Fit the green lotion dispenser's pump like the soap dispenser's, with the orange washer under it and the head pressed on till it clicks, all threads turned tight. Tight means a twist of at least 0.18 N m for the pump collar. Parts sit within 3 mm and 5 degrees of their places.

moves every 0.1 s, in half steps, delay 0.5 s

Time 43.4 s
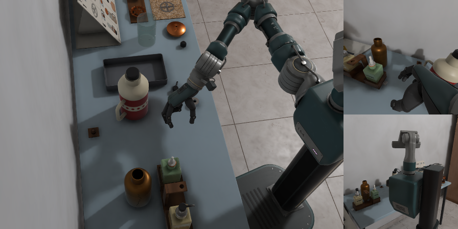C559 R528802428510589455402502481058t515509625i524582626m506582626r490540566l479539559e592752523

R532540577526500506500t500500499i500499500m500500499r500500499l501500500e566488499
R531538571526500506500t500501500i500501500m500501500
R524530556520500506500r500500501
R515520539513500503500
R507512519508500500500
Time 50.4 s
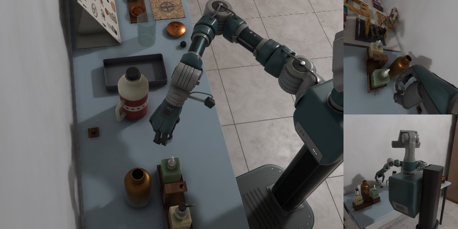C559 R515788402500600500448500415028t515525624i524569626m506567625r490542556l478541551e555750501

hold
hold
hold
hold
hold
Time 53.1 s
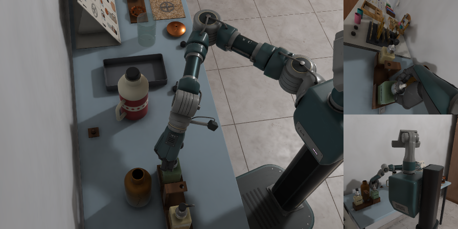C559 R519801388500600500459500409028t514524624i524568625m506567625r490543556l478541551e546753490

R504500499500518500500t503527491i498484495
R504500499500542500500t503526492i498485496m500488496
R506502499500566500500
R506502499500582500500t504525492
R505502497502596500500
R505502497502606500500t505524493i498486496
R505502495500612500500
R505502495500614500500e458496391
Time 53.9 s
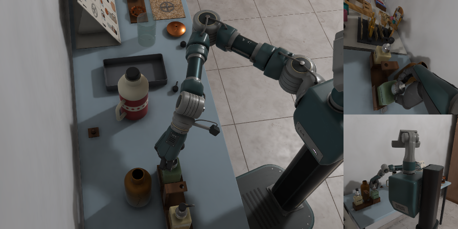C559 R519801388500600500441500419028t513525624i524568625m506567625r490543556l478541551e546753490

R505502497502614500500e464466389
R503504497504612499500
R501504498503612497500
R501504498501614498500
R501502498502614500500e506382414
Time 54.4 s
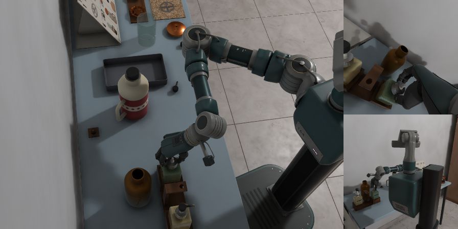C559 R519801388500600498400500499028t513524624i524568625m506567625r490543556l478541551e537755474

R501502498500614500500e515388425
R500502498498616500500t506525493m500489496e512440448
R500502498498616499500
R500502498498614499500
R501502498498614499500e496520507
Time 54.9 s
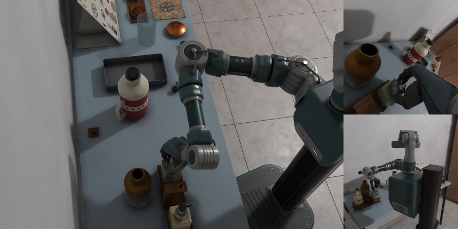C559 R520801388500600500448500586028t513524624i524568625m506567625r490543556l478541551e531745448

R502504500498614499500
R500502500498614499500
R498502500498614499500
R499504502498614500500
R500504502498614500500e507502583
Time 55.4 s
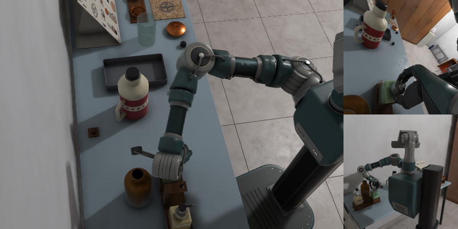C559 R519801388499600500548500588028t514524624i524568625m507567625r490543556l478541551e533732437

R500504502498614500500t506525493m499489496
R499502502498616500500
R499502504496614501500t506524493i498487496
R501502504496582501500t502511497i499493498m500495498
R500502502t499500500i500499500m501500500
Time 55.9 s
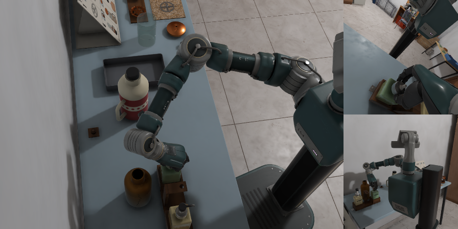C559 R519801388500600501600500504028t514524624i524568625m507567625r490543556l478541551e532736448

R500502498500500500500t499499500i500501500m501501500
R500502498500486500500t500498500i500501500m500501500
R502502500498462500500t500498500i500501500m500502500
R502500500499430502500t500496500i500502500m500503500e479504439
R501498498500408502500t500494500i500506500m500508500r500499502l500499503
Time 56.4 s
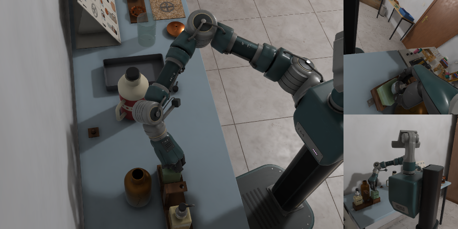C559 R519801388500600500567500426029t515524624i524569625m506567625r490543556l478541551e538735472

R503498495502402500500i500507500m500508500r500498506
R503498497502402500500t501498500r500499505l501497504
R504498499500402500500i500501500m500501500r500497504l501499504
R506498499500402500500i500498500r500498504l501499504e496494431
R503498497500402502500m500498500
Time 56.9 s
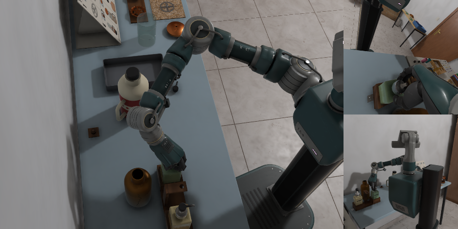C559 R519802388500600500589500455037t514520624i524573626m507572625r490543556l478541551e536735466

R503498497500402502500l500500502e504478446
R504500499502402501500r500501502e508468455
R504498499502414501500l500500501
R504498499502436500500
R502500500500462500500
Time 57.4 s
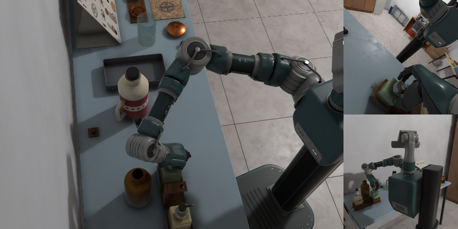C559 R519802388500600499590500543046t515517624i524577626m507578625r490539563l479539558e532736445

R502500500500484500500
hold
hold
hold
hold
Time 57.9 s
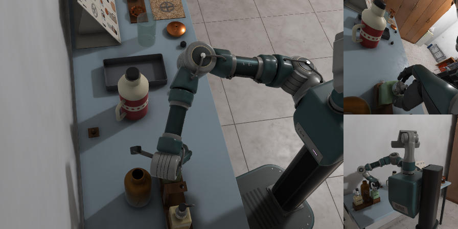C559 R519801388500600500538500593045t515517624i524577626m507577625r490540566l479539559e534730436

hold
R501500498500480500500e504486493
R501498498500458500500e510468489
R504496499500430502500
R504498499500408502500e509470512
R504500501500398500500
R504498499500396500500
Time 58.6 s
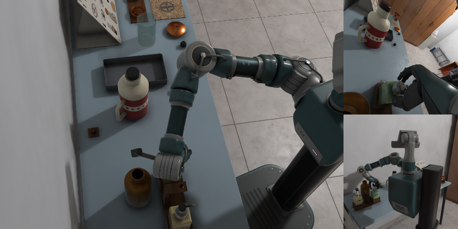C559 R519802388500600500533500594045t515517624i524577626m507577625r490540566l479539559e534730436

R504498499500394500500
R504498499502394500500
R502498500500396502500
R502498500500396502500
R504498499500396500500
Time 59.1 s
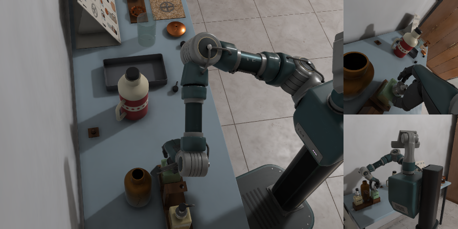C559 R519802388500600500459500591045t515517624i524577626m507577625r490540566l479539559e536722438

R504498499500396500500e520528610
R502500500500396500500e522556618
R500500502500398500500
R499500502498406500500
R500498500498416500500
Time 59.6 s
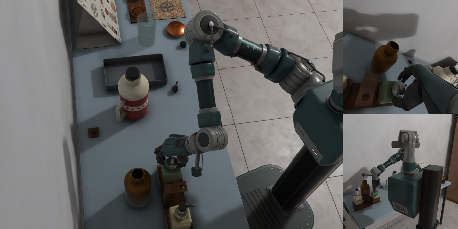C559 R519801388500600500401500517045t515517624i524577626m507577625r490540566l479539559e538719456

R500498498500428500500t500504500i500495500m500495500
R498498499498440500500t500510500i500489500m500490500e510522524
R498498500498456500500t500505499i499497499m500498499
R500498502498478500500t500501500i500498500m500499500
Ri500498500m500495500
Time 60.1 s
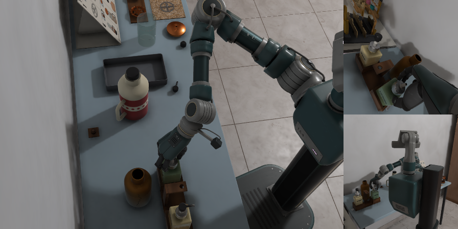C559 R520802388500600500427500432045t515517624i524577626m507577625r490540566l479539559e544728482

Rt500507499i500494499m500495499
Rt501517496i499490497m499492497r500500497l500501498
R502500500t502525493i498487497m499490496l501500497
Rt502523493i498488497r500500497l501501497
Rt503523494i498487497m500490497r500500497l501501498
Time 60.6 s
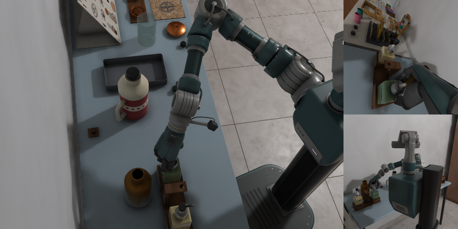C559 R519801388500600499459499409034t515522624i524571626m507572625r490540566l479539559e547732488

Rr500500497l500500498
Rr500500497l500500498
Rt503523493r500500497l500500498
R502500500502506500500
R504500499502524500500r500501498l500501498
R506502499502546500500e495506497
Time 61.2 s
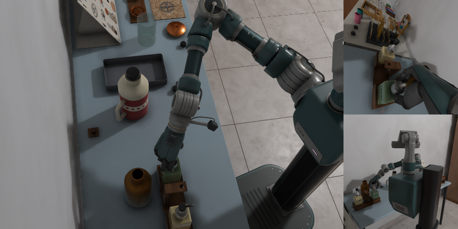C559 R519801388500600499459499409028t514525624i524569625m506568625r490540562l479540556e547732488

R506502501500568500500e488526491
R506502501500582500500i498486496r499501499l500501499
R506502499500594500500
R506502499500604500500
R505502497502612500500r500501499l500500499
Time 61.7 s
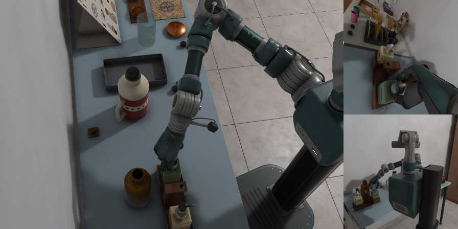C559 R519801388500600500452500412028t515525624i524569625m506568625r491540558l479540553e547732487

R505502497502614500500e463486387
R505502497502614500500
R506502499502614500500e480496396
R505502497501614498500e493470399
R505502497502614500500e503458407
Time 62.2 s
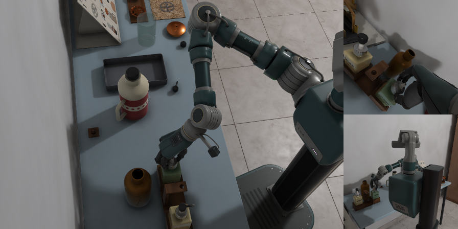C559 R519801388500600499405500470028t514525624i524569625m506568625r490542557l478542552e540733477

R503502497502614500500e508464420
R503502497500614500500e504488439
R503502497500614498500
R503502497500614498500
R501502498498614499500t505523493r500501500e493528496
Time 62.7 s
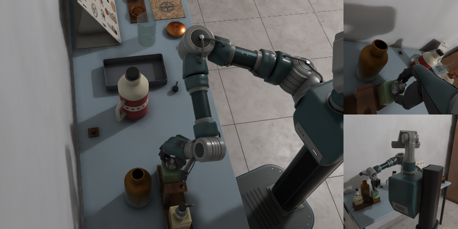C559 R520802388500600499426501567028t514525624i524568625m506568625r490542556l478542551e534729449

R501502498498614499500
R501502498498614499500
R500504498498614499500
R500504498498614500500
R500504500498614500500
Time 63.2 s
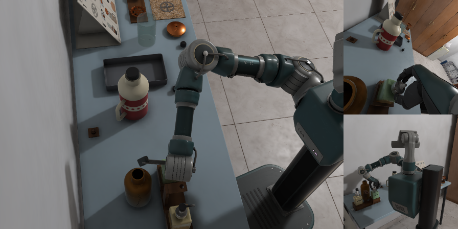C559 R520802387499600500521500598028t514525624i524568625m506568625r490542556l478542551e534728435

R500504500498614499500
R500504500498614499500
R500504502498614500500
R500504502498612500500t504521494i498488497m500491497e529488598
R500502502498578500500t502510498i499495499m500496499
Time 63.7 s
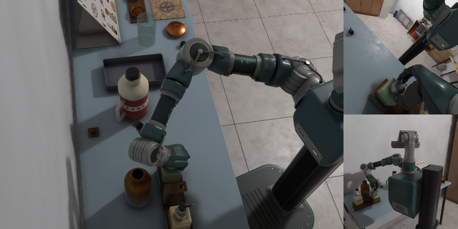C559 R520802387499600500595500532028t515525624i524569625m506568625r490543556l478542551e533733444

R500502502498530500500t500499500i500501500m499500500
R502504500498498500500m500501500
R501504498498484500500t500498500i500501500m500501500
R502502500500454500500t500498500i500501500m500502500
R504500499500418500500t500496500i500503500m500504500
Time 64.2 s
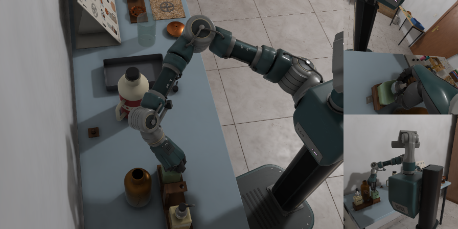C559 R519802387500600501576501435028t515525624i524569625m506568625r490543556l478542551e537732467

R505498497500396500500t500494500i500506500m500507500r500498503l501499504
R505498497500390500500i500506499r500497504l500499503e482504406
R506498499502390501500i500503500r500498506l501498506
R506498499502390501500t501499500l500499503
R504498499502390500500i500499500l500500503
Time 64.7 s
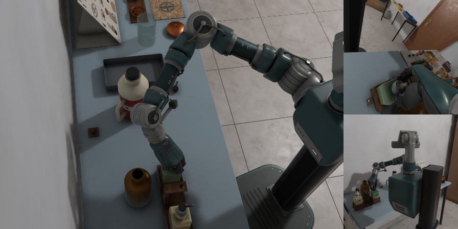C559 R519802388500600500578500437034t514522624i524572626m506570625r490543556l478542551e537733467

R504498499500390500500r500500502l500500502e503486444
R504498499500390502500r500500502
R504498499500390502500r500500502e511462467
R502500500502390501500r500500502l501500501
R502498501502390501500e510466498
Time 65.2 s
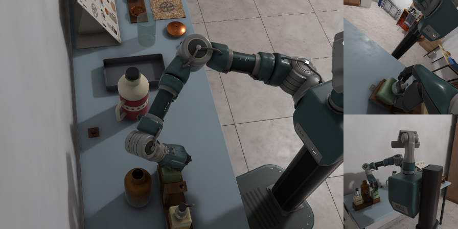C559 R520802387500600500595500530046t514517624i524578625m506577625r490540562l478540556e533734445

R504498501502390500500
R502498500500390500500l500500501
R502500500500390500500
R502500501500390500500
R502498500500392500500
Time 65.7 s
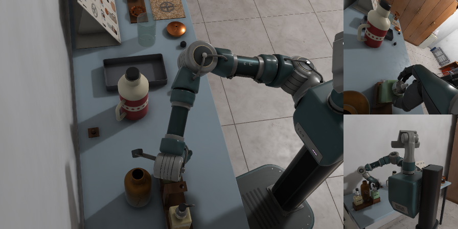C559 R520802387500600500524500597045t515517624i524577625m506577625r490540565l478539558e534727435

R502498500500392500500
R502498500500390502500
R502498500500390502500
R502500500500390500500
R502500500500392500500
